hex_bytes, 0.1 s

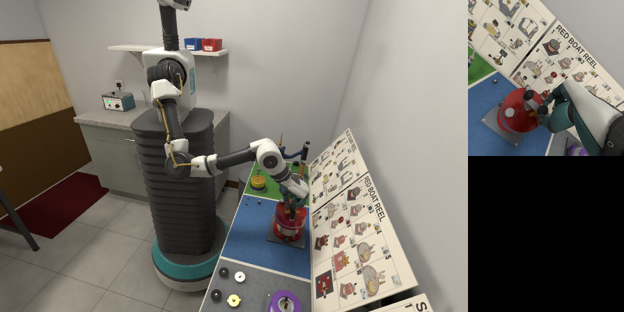R 222 541 587, 0 100 1, 99 0 -13, 9, tips 14 30 124, 15 65 126, 6 44 70, -10 40 62, -21 40 56. Base. Camera 712, 1 51 86, 100 -2 0

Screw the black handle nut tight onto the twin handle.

8018017FB7F77FEA60FFF8008008008008008008008017F38008008007FD8007F1800800800
